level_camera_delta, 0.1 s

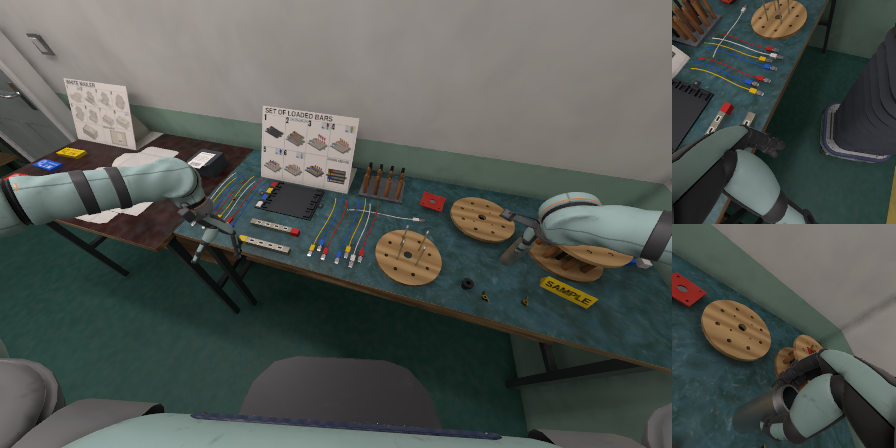R 464 458 323, 0 100 0, 77 0 64, 27, tips 13 18 105, 21 57 106, 6 59 105. L -291 472 296, -23 77 -60, -63 -59 -51, 81, tips 13 10 103, 20 -89 104, 6 -89 105. Base. Head 3 49. Camera 663, 0 76 65, 100 0 0

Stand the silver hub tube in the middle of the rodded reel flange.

R441485525500483500485t501510498i499495499m500494498 L500500501t500500500i500500500m500500500 B500500500
